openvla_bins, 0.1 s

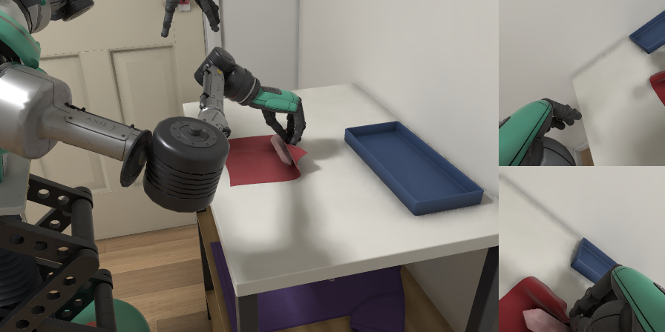R 83 -62 992, 26 81 52, 94 -33 3, 0, tips 15 41 124, 21 50 126, 4 46 125, -12 47 122, -28 49 109. L -135 -313 1085, 3 86 50, -94 19 -27, 96, tips 15 12 123, 21 -106 124, 4 -106 125, -12 -107 122, -28 -104 102. Base. Camera 490, -3 -86 -50

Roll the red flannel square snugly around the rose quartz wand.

122 129 128 129 132 119 0 128 128 128 128 128 128 128 128 128 128 128 128 128 128 128 128 128 128 128 128 128 255 128 128 128 128 128 128 128 128 128 128 128 128 128 128 128 128 128 128
